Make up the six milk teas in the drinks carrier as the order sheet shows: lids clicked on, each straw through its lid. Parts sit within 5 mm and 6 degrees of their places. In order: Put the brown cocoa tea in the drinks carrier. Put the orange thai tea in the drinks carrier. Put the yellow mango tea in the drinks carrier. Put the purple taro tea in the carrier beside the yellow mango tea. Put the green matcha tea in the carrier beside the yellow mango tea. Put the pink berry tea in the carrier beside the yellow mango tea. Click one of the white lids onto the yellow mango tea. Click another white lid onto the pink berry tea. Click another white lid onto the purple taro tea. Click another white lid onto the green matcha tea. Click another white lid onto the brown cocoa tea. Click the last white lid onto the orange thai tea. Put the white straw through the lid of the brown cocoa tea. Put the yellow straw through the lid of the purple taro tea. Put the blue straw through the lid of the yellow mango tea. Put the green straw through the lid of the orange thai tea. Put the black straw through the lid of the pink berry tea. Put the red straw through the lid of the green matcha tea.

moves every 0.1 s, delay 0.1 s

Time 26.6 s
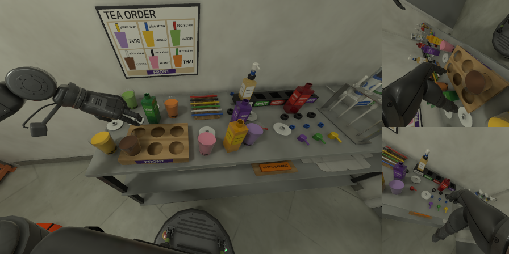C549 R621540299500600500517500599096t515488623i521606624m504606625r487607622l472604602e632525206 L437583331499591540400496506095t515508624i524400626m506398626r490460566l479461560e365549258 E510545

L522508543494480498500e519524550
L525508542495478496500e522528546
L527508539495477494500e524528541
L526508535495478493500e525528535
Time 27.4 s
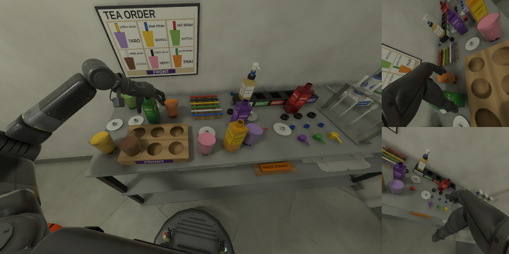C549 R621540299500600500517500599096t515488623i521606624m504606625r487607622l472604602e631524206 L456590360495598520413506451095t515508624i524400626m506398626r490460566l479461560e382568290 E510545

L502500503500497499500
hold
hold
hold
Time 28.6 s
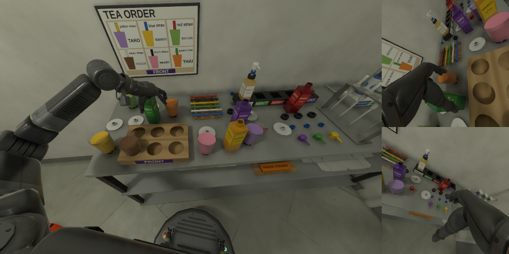C549 R621540299500600500517500599096t515488623i521606624m504606625r487607622l472604602e631524206 L457591361496598519416507447095t515508624i524400626m506398626r490460566l479461560e384571291 E510545

L512494509498494499500
L519494516496490498500
L524495522495486498500
L526497526495484498500
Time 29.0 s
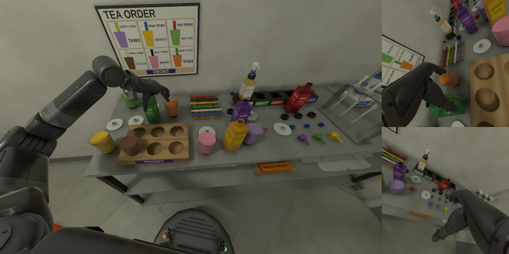C549 R621540299500600500517500599096t515488623i521606624m504606625r487607622l472604602e632524206 L462589364496599516420507440095t515508624i524400626m506398626r490460566l479461560e389571297 E510545

L524500529495484497500
L519503531494484497500
L514505531494484497500
L504510531495485497500
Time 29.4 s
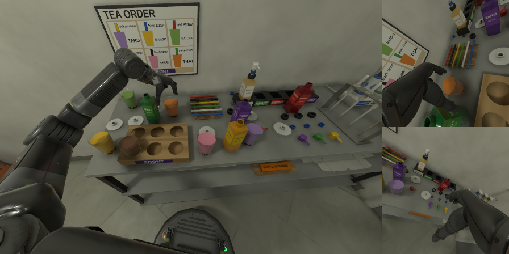C549 R621540299500600500517500599096t515488623i521606624m504606625r487607622l472604602e631524205 L471589375497600507436503423095t515508624i524400626m506398626r490460566l479461560e402572307 E510545

L495515529496488497500
L493518518498493498500
L496517507
L498511501
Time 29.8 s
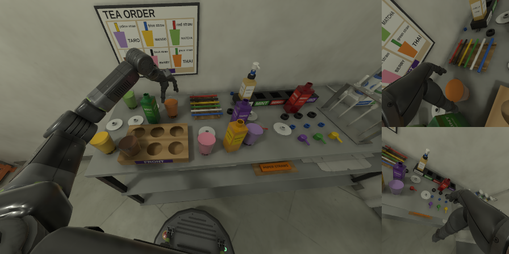C549 R621540299500600500517500599096t515488623i521606624m504606625r487607622l472604602e631524205 L472595386500600500450500414095t515508624i524400626m506398626r490460566l479461560e409573311 E510545

hold
L499500499
hold
L499499499
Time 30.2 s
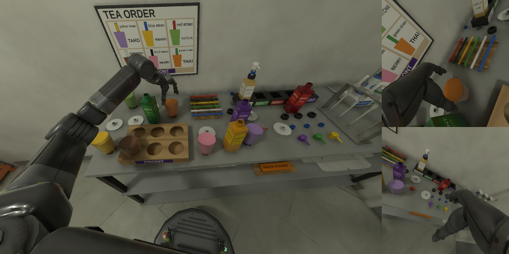C549 R621540299500600500517500599096t515488623i521606624m504606625r487607622l472604602e631524205 L472598387500600500450500414095t515508624i524400626m506398626r490460566l479461560e409574311 E510545

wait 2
L498498499
hold
L498498499
hold
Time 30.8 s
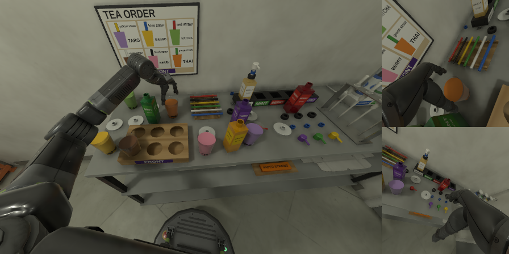C549 R621540299500600500517500599096t515488623i521606624m504606625r487607622l472604602e631524205 L472598387500600500450500414095t515508624i524400626m506398626r490460566l479461560e409574311 E510545

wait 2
L499504499
L499510499
L499514499499499500500
L500513500
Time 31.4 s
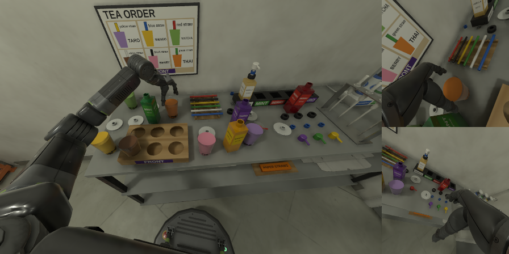C549 R621540299500600500517500599096t515488623i521606624m504606625r487607622l472604602e631524205 L471600386500600500450500414095t515508624i524400626m506398626r490460566l479461560e409575310 E510545

L500512500
L500512499
L499507499
hold
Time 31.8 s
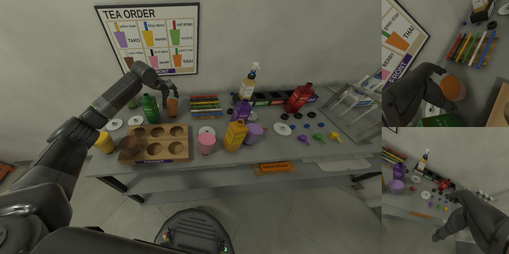C549 R621540299500600500517500599096t515488623i521606624m504606625r487607622l472604602e631524205 L472605386500600499450499413095t515508624i524400626m506398626r490460566l479461560e409577309 E510545

hold
L499499499
hold
Lt500494500i500501499m500504500
Li500501499
Lt500495500i500496499m500504500
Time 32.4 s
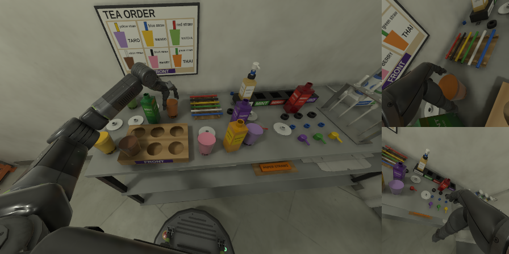C549 R621540299500600500517500599096t515488623i521606624m504606625r487607622l472604602e631524205 L472606386500600500450500413092t515507624i524401626m506398625r490460566l479461560e409578309 E510545

Lt500495500i500493498m500505500
Lt500494500
Lm500505500
Lt499500500m500505500
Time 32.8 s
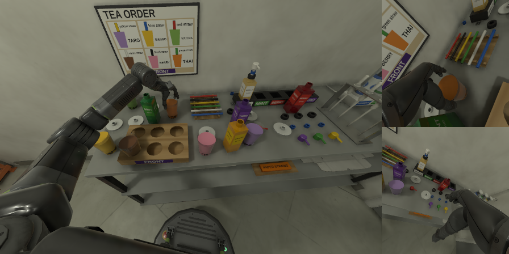C549 R621540299500600500517500599096t515488623i521606624m504606625r487607622l472604602e631524205 L472606386500600499450500413083t515499624i524397625m506405625r490460566l479461560e409578309 E510545

Lm501505500
Lt500501500m501505500
Lm500505500
Lm500505500
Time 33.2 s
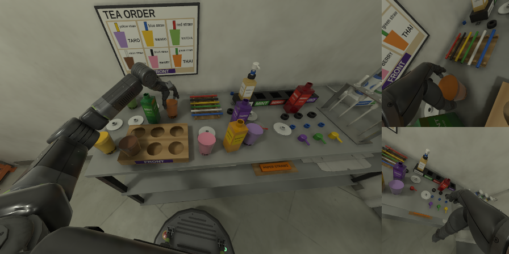C549 R621540299500600500517500599096t515488623i521606624m504606625r487607622l472604602e631524205 L472606386500600499451500413082t515500624i524396625m506410625r490460566l479461560e409578309 E510545

Lt500498500m500501500
Lt500492501i500503501m500502500r500500499l500500499
Lt500486501i500506502m500505499r500500497l501500497
Lt500483501i500507502m500507499
Lt500486500m500508499r500500497l501499497
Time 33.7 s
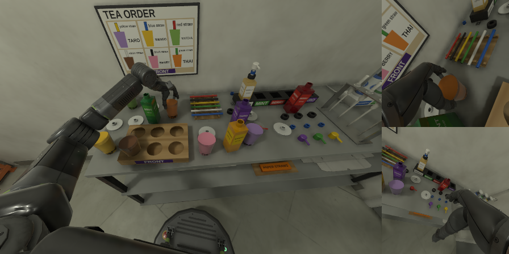C549 R621540299500600500517500599096t515488623i521606624m504606625r487607622l472604602e631524205 L472606386500600499450500413077t515497625i524399626m506412626r490460565l479461558e409578309 E510545

L499493500m500510499r500500497l501500497
L500482499m500511499r500500497l500500498
L502470491501503500500r500500497l500500498
L506462477501507500500e492485501
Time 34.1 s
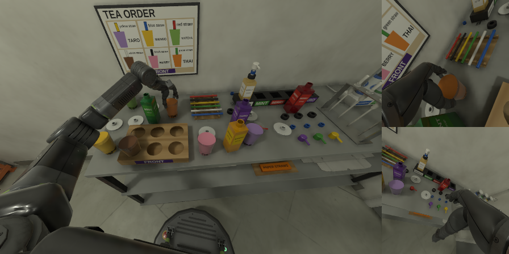C549 R621540299500600500517500599096t515488623i521606624m504606625r487607622l472604602e631524205 L472604386500600499451499413074t516495625i524402627m506411626r490460561l479461555e409577309 E510545

L509464462500511500500t499488500r500499497l500499498e486487497
L510471452500515500500
L509480445499518500500
L508484443499519500500r499499499l500499499
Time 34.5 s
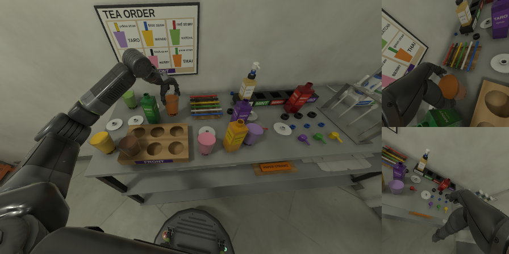C549 R621540299500600500517500599096t515488623i521606624m504606625r487607622l472604602e631524205 L475590373500600500439500421074t515495625i524403627m506411626r491460558l479460553e404572308 E510545

L507486441499519499500
L507487441499519499500
L506488441499519500500r500499499l500499499
L507490441499519500500
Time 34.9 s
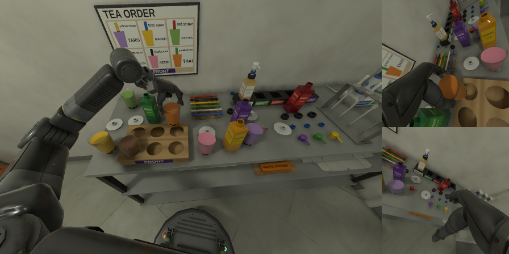C549 R621540299500600500517500599096t515488623i521606624m504606625r487607622l472604602e631524205 L478586353500600500422500437074t515495625i524403627m506411626r490459557l478459552e397572304 E510545

L506496446500518500500
L505506453500516499500
L503515468499511499500
L501522484
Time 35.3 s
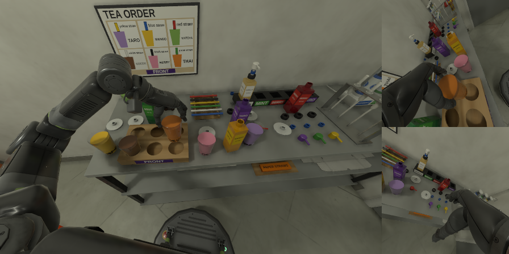C549 R621540299500600500517500599096t515488623i521606624m504606625r487607622l472604602e631524206 L481584328500600501408500461074t515495625i524402627m507411626r490458556l478458551e393573300 E510545

L500519495
L500510499
hold
L499498500
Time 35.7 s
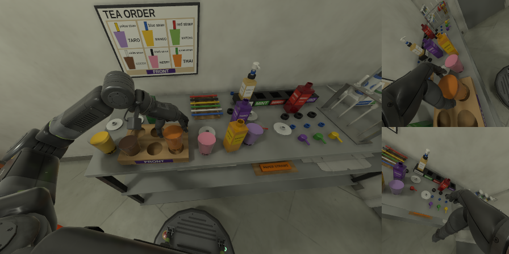C549 R621539299500600500517500599096t515488623i521606624m504606625r487607622l472604602e631524205 L482591324501600500406500465074t515495625i524403627m507411626r490458556l478458551e391576297 E510545

hold
L499499500
L500506500
L500515500e497502495
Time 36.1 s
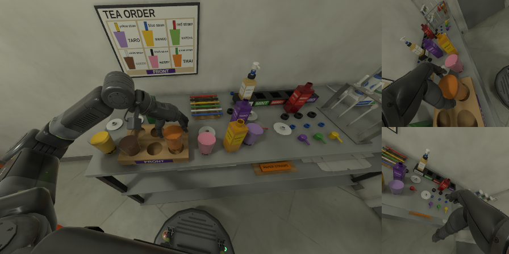C549 R621540299500600500517500599096t515488623i521606624m504606625r487607622l472604602e631524206 L482591324501600500406501465074t515495625i524403627m507411626r490458556l478458551e391576297 E510545

L499520500
L499521500
L499518500
L500513500
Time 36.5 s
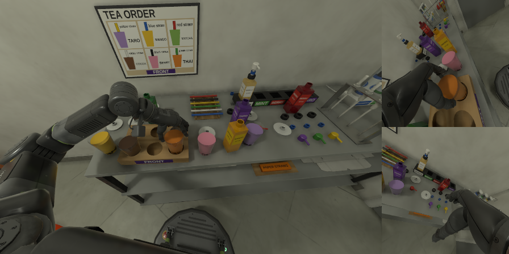C549 R621540299500600500517500599096t515488623i521606624m504606625r487607622l472604602e631525206 L482599324501600500406500465074t515495625i524403627m507411626r490458556l478458551e390578294 E510545

L499509500
L499507500
L499503500
hold
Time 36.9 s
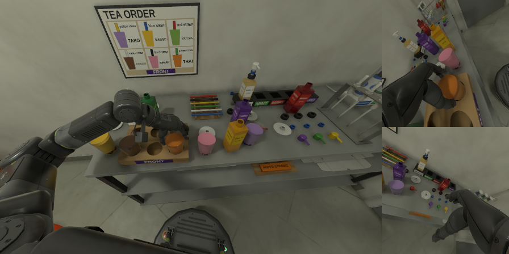C549 R621540299500600500517500599096t515488623i521606624m504606625r487607622l472604602e631524206 L482604324501600500406501465074t515495625i524403627m507411626r490458556l478458551e389580293 E510545

hold
L500500499t499494500i500501500m500505499
L500500499500501500500t501500500i500501500m500501500
Lt500501500i500499500m500499500
L499500500t501500500i500497499m500498500
